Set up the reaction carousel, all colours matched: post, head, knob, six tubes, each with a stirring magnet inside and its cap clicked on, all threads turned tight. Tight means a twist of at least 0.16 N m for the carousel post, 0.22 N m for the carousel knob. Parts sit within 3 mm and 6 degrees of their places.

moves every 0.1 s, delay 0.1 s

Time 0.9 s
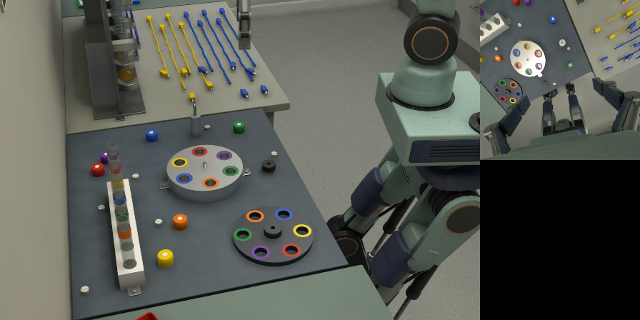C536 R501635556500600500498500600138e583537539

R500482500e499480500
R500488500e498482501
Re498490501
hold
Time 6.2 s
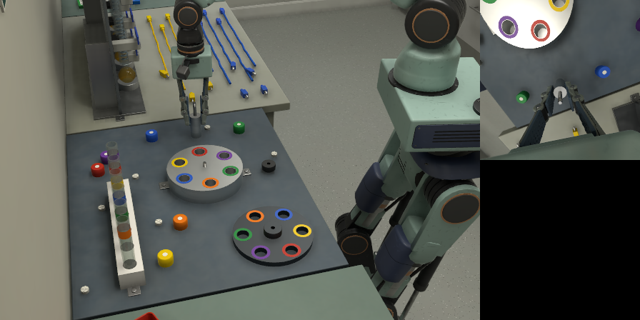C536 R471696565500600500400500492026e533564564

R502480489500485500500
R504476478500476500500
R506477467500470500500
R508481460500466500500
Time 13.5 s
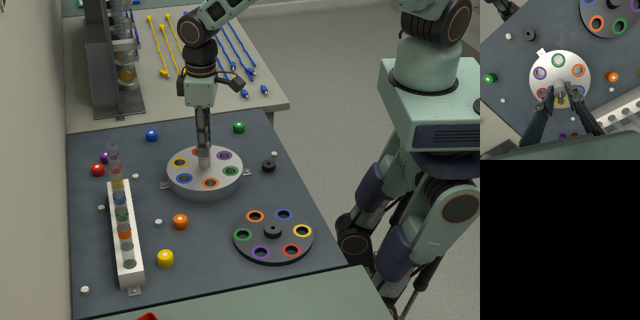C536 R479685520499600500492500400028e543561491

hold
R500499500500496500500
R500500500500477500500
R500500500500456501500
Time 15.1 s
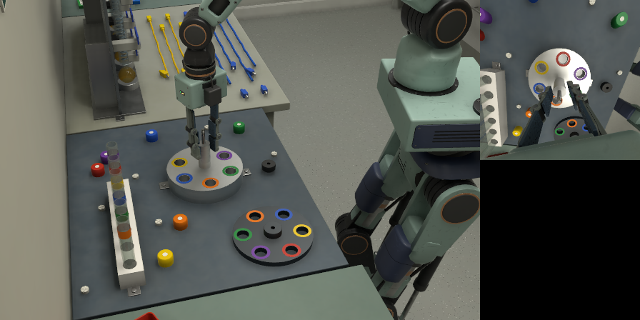C536 R479686519500600500572500570037e540552516

R500500500500445500500
R500500500500445500500
R500500500500445500500
R500500501500445500500
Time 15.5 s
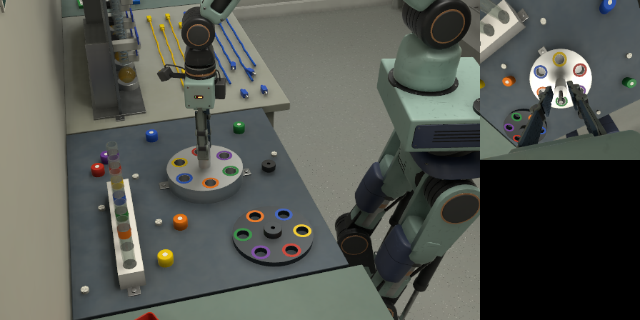C536 R479686519500600500496500600037e539551524

R500500500500446500500
R500500500500445500500
R500500501500444500500
R500500501500444500500
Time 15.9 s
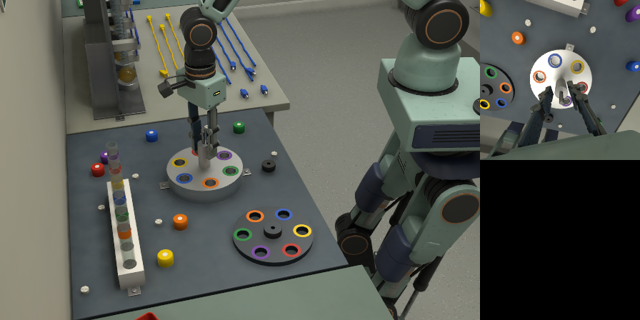C536 R479686519500600500423500564037e538551532

R500500500500445500500
R500500500500445500500
R500500500500444500500
R500500500500444500500
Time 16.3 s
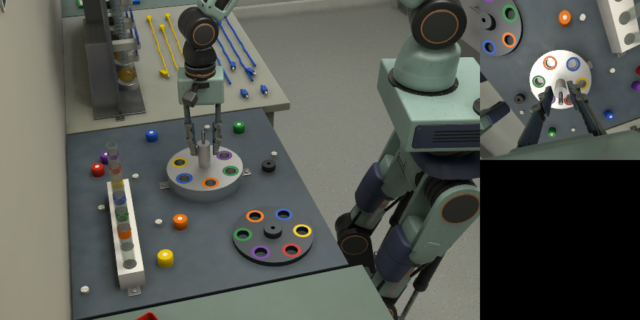C536 R479686519500600500401500486037e537553541

R500501500499445500500
R500501501500445500500
R500500501500446500500
R501500499500446500500
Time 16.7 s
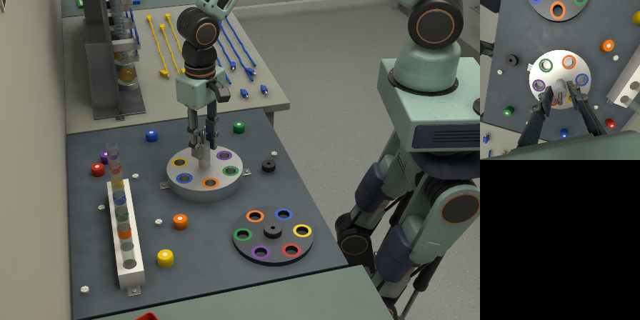C536 R479686519500600500446500416037e536555550

R500500500500445500500
R500500500500448500500
R499500501500469500500
R500500500500488500500
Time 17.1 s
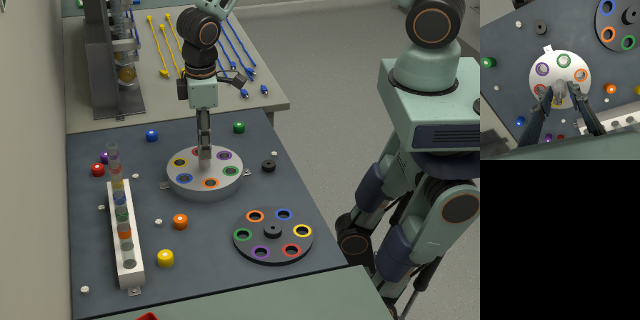C536 R479686519500600500522500403037e535559558

hold
R500500500500501500463
hold
hold
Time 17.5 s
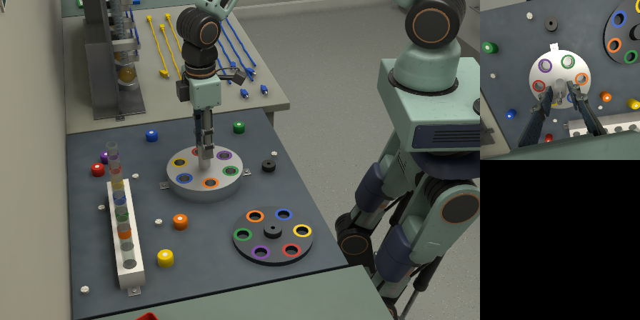C536 R479686519500600500533500405037e535560559

hold
hold
hold
hold
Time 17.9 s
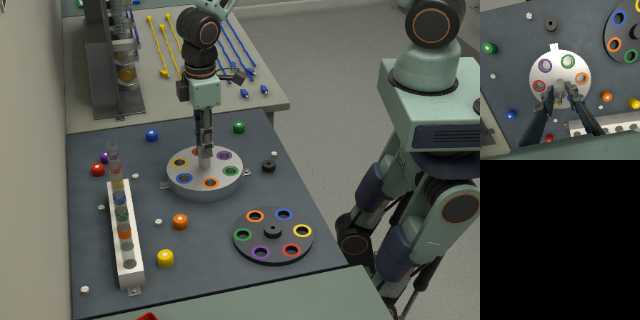C536 R479686519500600500532500405027e535560559

hold
R501500500500503500500
R501500500500523500500
R501500499500544500500
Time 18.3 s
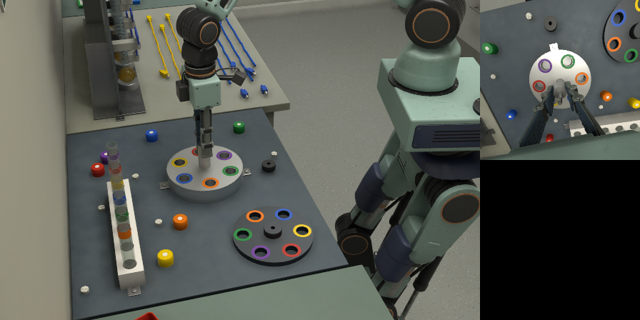C536 R479686519500600500530500405026e535559558

R501500499500554500500
R501500499499555500500
R501500500499556500500
R501500499500555500500
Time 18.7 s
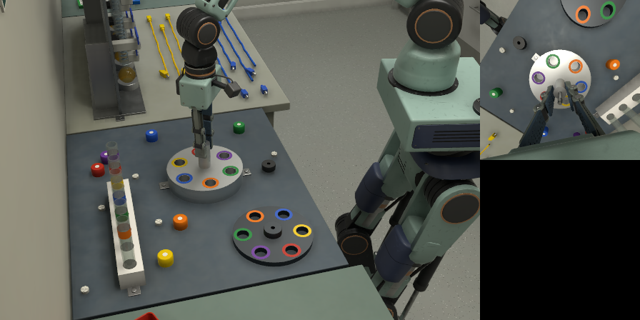C536 R479686519500600500458500409026e536556551

R501500499500556500500
R501500499500557500500
R501500499500556500500
R501500499500555500500
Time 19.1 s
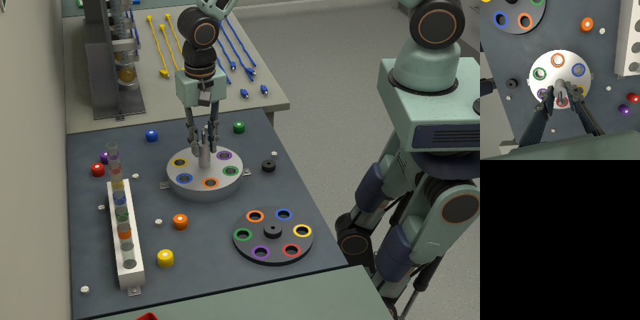C536 R479686519500600500404500470026e537553543

R501500499500555500500
R501500499500555499500
R502501499500556499500
R502501499500556499500
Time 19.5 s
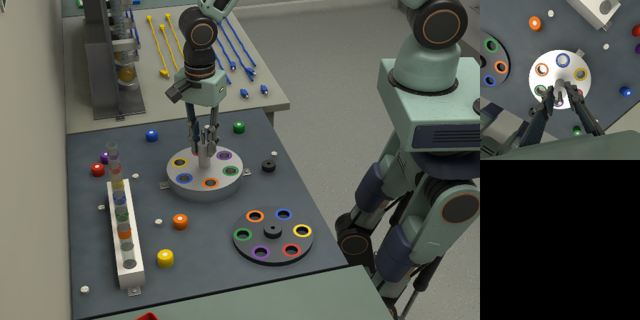C536 R479686519500600500413500550026e538552535

R502501499500556499500
R502501498500557499500
R502501498499555499500
R502501498499555499500
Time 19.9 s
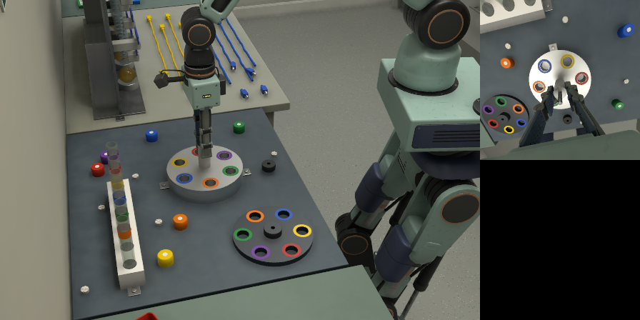C536 R479686519500600500480500598026e539551526

R502501498499555499500e503502478
R502501498499556499500
R502501497499555499500
R502501497499555499500
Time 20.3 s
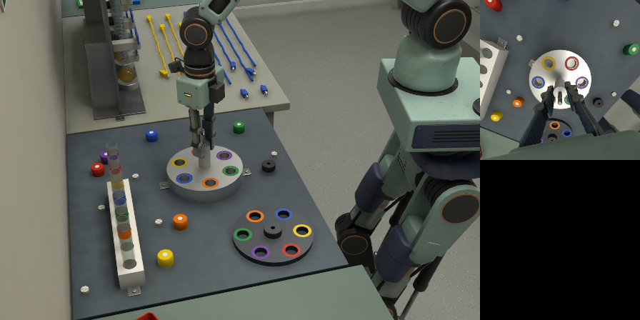C536 R479686520500600500560500580026e540552517

R502501497500556499500
R502501497500555499500
R502501497500556499500
R502502497499556499500
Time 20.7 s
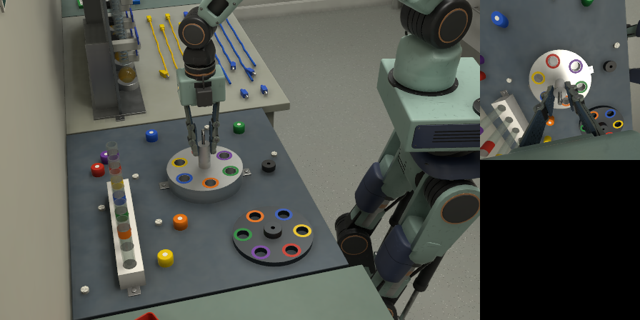C536 R479686520499600500599501510026e541554509

R502502497499555499500
R502502497499555498500
R502502497500556498500
R501502497500555498500
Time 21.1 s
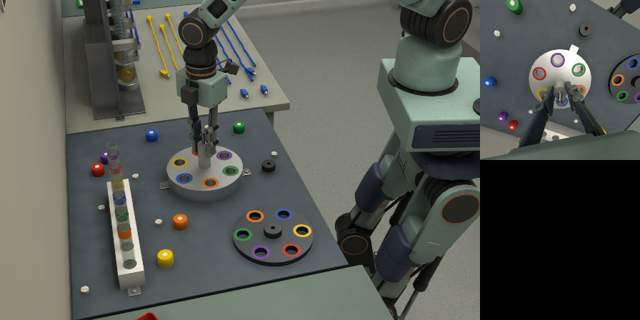C536 R479686520499600500574501433026e542556501

R501502497499555498500
R501502497499552499500
R501502497499532499500
R501502497499511499500
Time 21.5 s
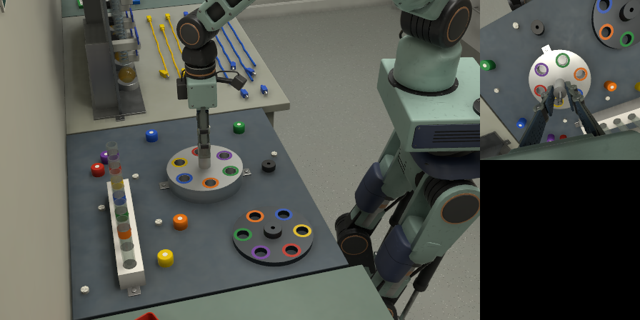C536 R479686520499600501502501400026e543561493

hold
hold
R501502497499499499510
hold
